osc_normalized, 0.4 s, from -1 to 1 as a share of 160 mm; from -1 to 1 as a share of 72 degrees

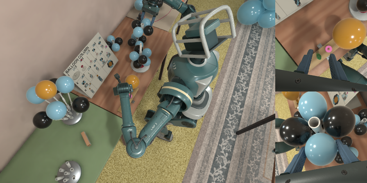R 448 -272 293, 6 50 -86, 99 -12 0, 70. L 363 235 181, 27 -32 -91, -77 -64 0, 39. Base. Camera 54 639 1144, 21 -41 -89, -89 -46 0

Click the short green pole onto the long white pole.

[-0.164, 0.482, 0.035, -0.001, 0.000, 0.076, -0.24, 0.000, 0.000, 0.000, 0.000, 0.000, 0.000, 0.28, 0.000, 0.000, 0.000]
